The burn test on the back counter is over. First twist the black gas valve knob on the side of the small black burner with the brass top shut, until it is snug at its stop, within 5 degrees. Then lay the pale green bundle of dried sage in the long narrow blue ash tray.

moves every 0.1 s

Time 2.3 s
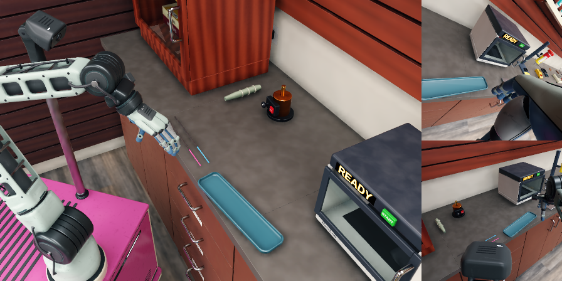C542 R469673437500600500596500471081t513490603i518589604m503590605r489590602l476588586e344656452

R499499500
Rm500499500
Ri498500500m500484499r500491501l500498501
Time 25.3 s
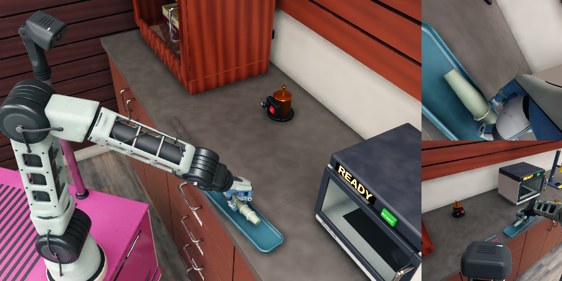C542 R523733438516597479580500561014t513521604i513557606m505538553r492534548l482534544e401644431

R499506500
R499503500
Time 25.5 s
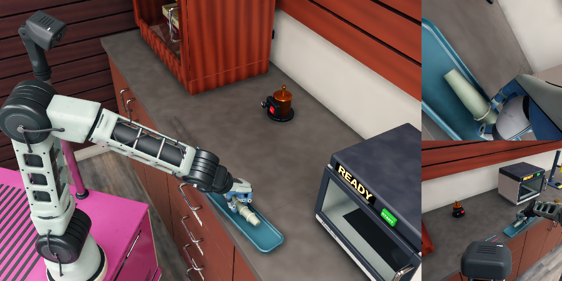C542 R523734438516597479579500561014t513521604i513557606m505538553r492534548l482534544e401644431

hold
hold
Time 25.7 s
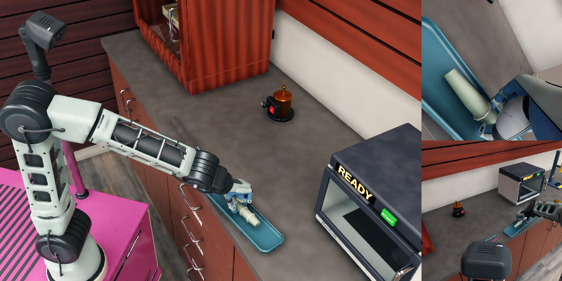C542 R523734438516597479580500561014t513521604i513557606m505538553r492534548l482534544e402644431

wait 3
R499499501
Rt503515496i501485495r500501499l500501499
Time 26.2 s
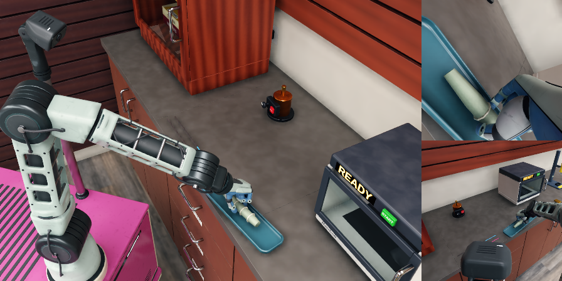C542 R523734438516597479580500561014t513521604i513557606m505538553r492534548l482534544e402644431

R500499501
R500499501
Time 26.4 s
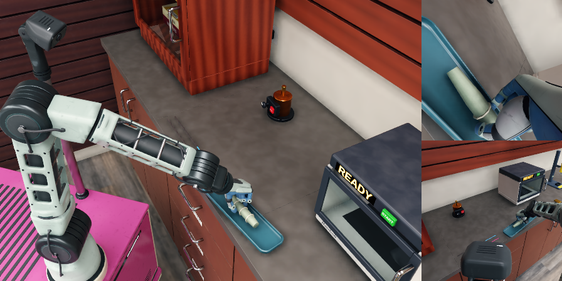C542 R523734438516597479579500561014t515521605i512556605m505538553r492535547l482535543e402644431

hold
Rt500512497i501489497r500501500
Rt500504499i501496499
Rt500499500i500501500r500499500
Rt500498500i500502500r500499500
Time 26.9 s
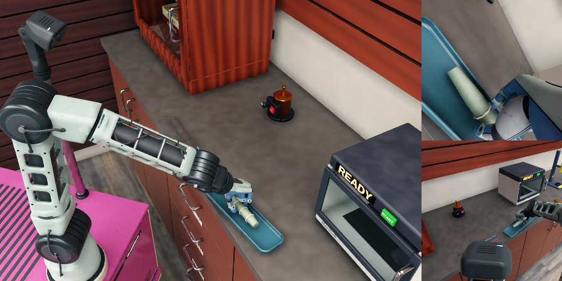C542 R523734438516597479579500561017t515519605i512558605m505538553r492535547l482535543e402644431

Rt500497500i500503500
Rt500496500i500504500
Rt499497500i500504500m500499504r500499502l500499503
